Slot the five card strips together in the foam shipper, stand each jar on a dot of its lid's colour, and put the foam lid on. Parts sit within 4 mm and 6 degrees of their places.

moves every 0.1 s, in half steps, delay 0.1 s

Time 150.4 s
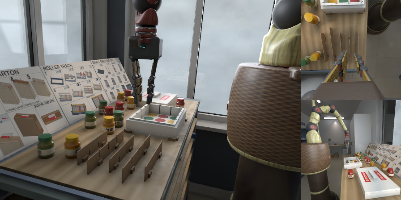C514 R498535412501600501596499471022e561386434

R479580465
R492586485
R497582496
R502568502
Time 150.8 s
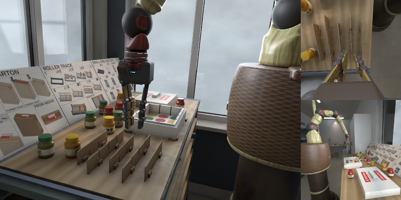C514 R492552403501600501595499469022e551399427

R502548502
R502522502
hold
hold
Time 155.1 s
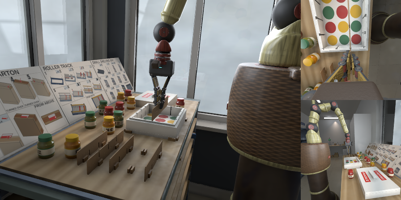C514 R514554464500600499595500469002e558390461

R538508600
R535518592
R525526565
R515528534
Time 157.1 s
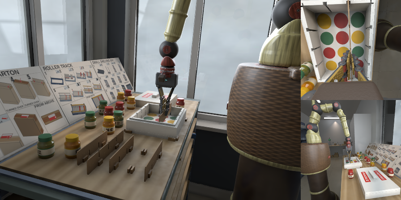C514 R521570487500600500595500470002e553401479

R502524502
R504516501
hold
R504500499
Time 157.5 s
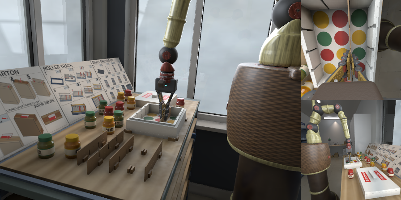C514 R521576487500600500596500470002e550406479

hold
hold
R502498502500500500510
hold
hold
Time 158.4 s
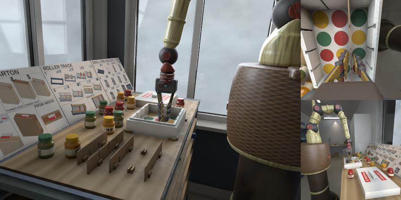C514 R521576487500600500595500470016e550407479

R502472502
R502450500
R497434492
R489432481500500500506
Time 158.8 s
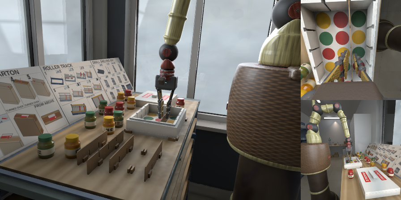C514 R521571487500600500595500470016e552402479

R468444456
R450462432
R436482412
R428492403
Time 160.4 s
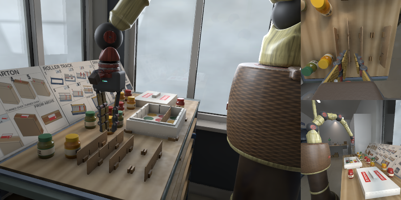C514 R469562415501600501595500470022e537415433

R497518494
hold
hold
hold
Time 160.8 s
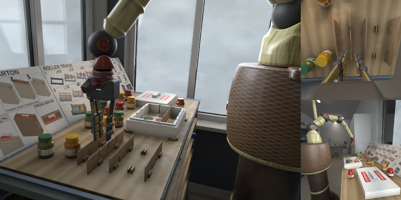C514 R467567412500600500596500470022e535419431

hold
hold
R504514499
R504532499500500500492
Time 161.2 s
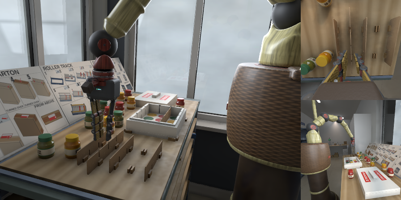C514 R467567412500600500595500470022e535419431

R506544499
R502542500
R504534501
R502524502500500500483
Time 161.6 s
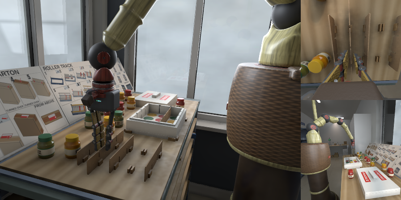C514 R467577412501600500596500470014e533426431

R504512501
R504504501
R502496502498500502500
hold
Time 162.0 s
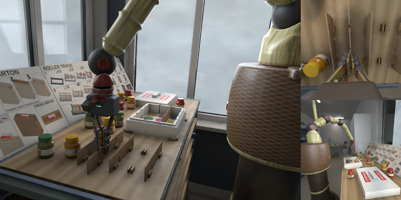C514 R467580412501600500595499470002e532429430

hold
hold
R502472500
R502442500
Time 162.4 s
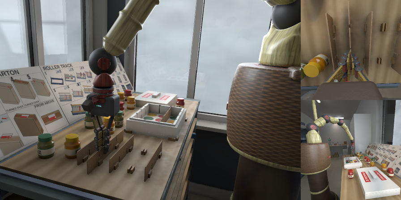C514 R467579412500600500595500470002e532429430

R502412502
R507404505
R513412518
R519430538
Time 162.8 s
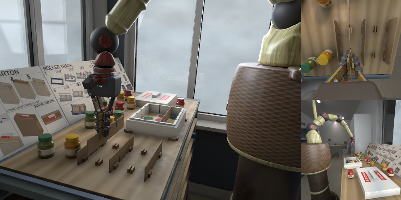C514 R467565412499600499595500470002e536417432

R533454564
R544474587
R552488598
R552492600
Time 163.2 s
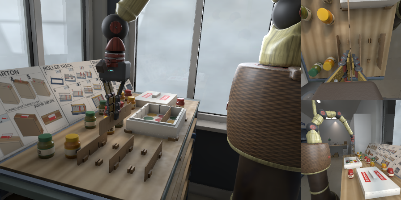C514 R475554427500600499595500470002e542406440

R552496600
R554498600
R552496600
R552496600
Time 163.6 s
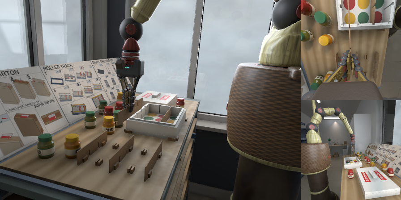C514 R485554448500600499596500470002e546400451

R552496600
R552498598
R552498598
R550498598
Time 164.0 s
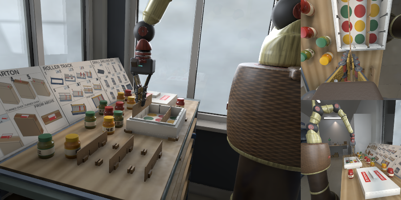C514 R496554470500600499596500470002e550396464

R549506596
R546516589
R533526562
R518530532
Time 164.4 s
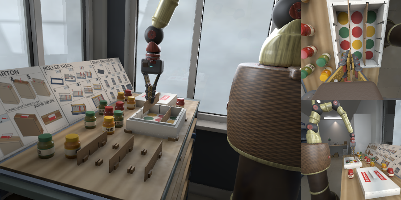C514 R506557489500600499596500470002e554395476

R508520511
hold
hold
hold
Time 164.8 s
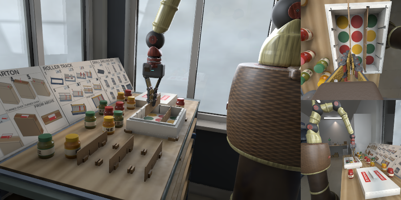C514 R507561491500600500596500470002e553398479

hold
hold
R502504502
R502512500
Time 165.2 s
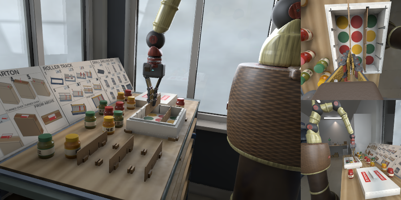C514 R507561491500600500596500470002e553398479

R502516500
R502514500
R504516501
R504520501
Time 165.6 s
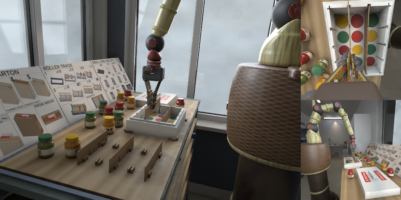C514 R506565491500600500595500470002e551401479

R504526501
R502528500
R502530500
R504528499
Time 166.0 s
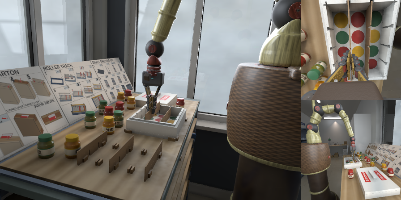C514 R507570491500600500595500470002e548405480

R504522501
R502514502
R502506502
hold
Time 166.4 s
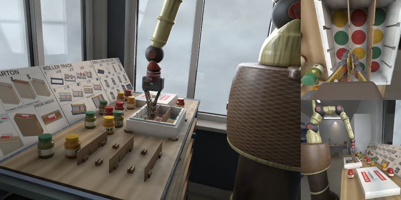C514 R507576491500600500595500470002e546410481

hold
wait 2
R502498500500500500510
hold
hold
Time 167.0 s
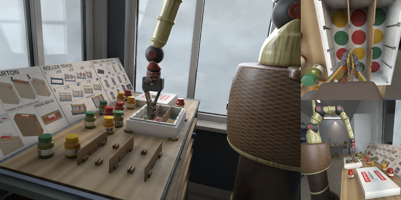C514 R507576491500600500595500470002e546410481

hold
hold
hold
hold
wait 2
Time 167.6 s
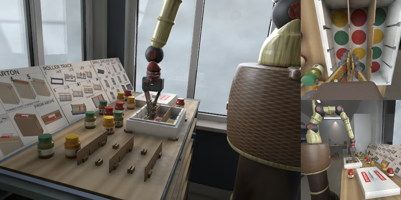C514 R507576491500600500596500470005e546410481

hold
R504482501
R504458501
R499438496
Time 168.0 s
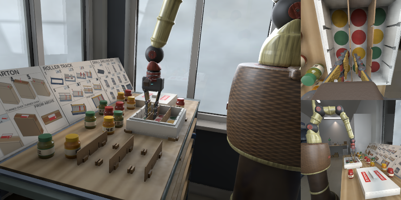C514 R507575491500600500596500470016e546409481

R496430484
R491440461500500500506
R478456430
R471474403
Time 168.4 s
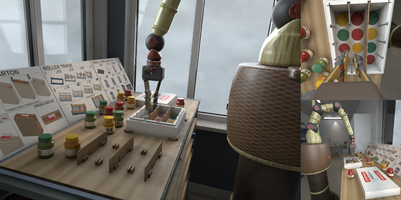C514 R505562488499600500595501470016e551399476

R465488388
R465496380
R465498378
R463496378
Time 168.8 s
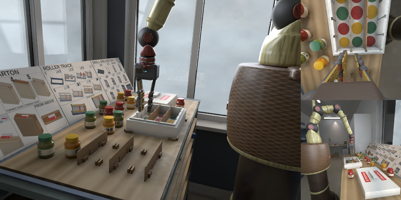C514 R499559468500600501596500470022e549399462

R465496380
R465498380
R463500380
R465508388
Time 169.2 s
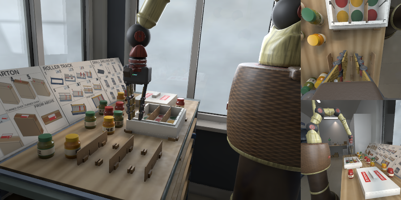C514 R490559439500600501596500470022e546402446

R470518399
R480528424
R488532457
R498526484
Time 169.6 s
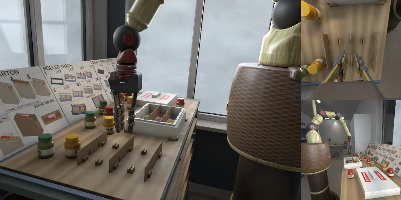C514 R483563417500600501596500470022e543409434

R502510498
hold
hold
hold
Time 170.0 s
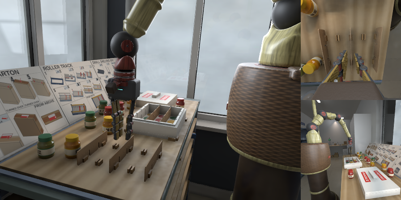C514 R482567415500600500596500470022e541412432

R502516500
R502534500500500500492
R504544501
R504540501
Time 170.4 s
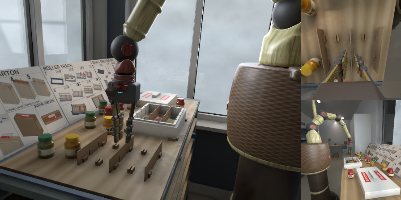C514 R482571415500600500596500470022e540415432

R504534501
R504524501
R504512501498500500482
hold
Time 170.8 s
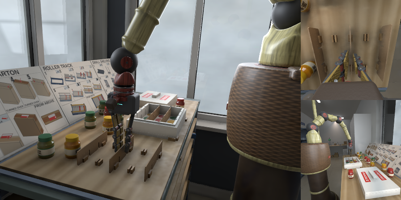C514 R482579415500600500596500470014e537421431

hold
R502496500500500502500
hold
hold
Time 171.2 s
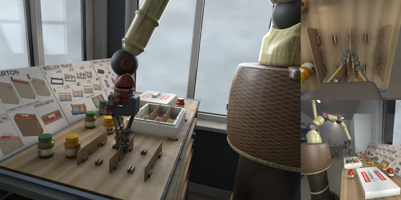C514 R482580415500600500595500470002e537422431

hold
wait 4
R504470501
R502442502
R502414500
